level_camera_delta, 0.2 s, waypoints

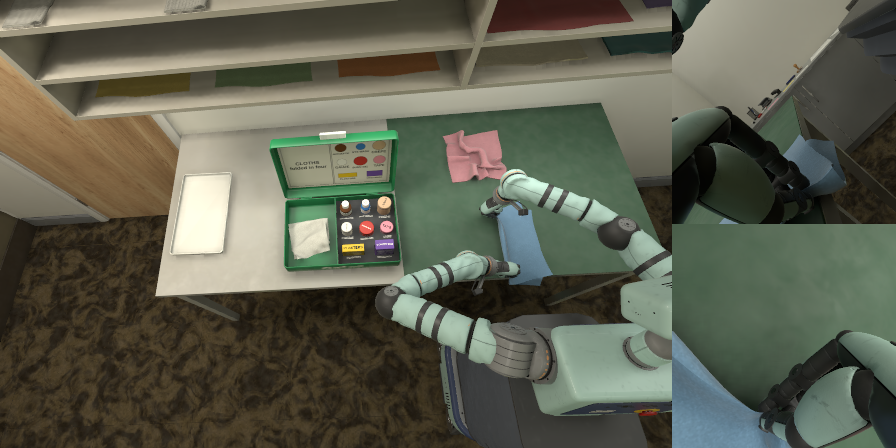R 476 1186 525, 47 88 2, -88 47 -3, 0, tips 12 31 103, 18 37 104, 3 39 102. L 499 1186 308, 47 88 2, -88 47 -3, 0, tips 13 -27 104, 18 -37 104, 4 -36 104. Base. Camera 1209, -7 92 39, 100 7 0

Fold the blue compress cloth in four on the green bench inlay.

R502499500t504524488i497483490m501496498 L502501500t504471487i496518490m501507495
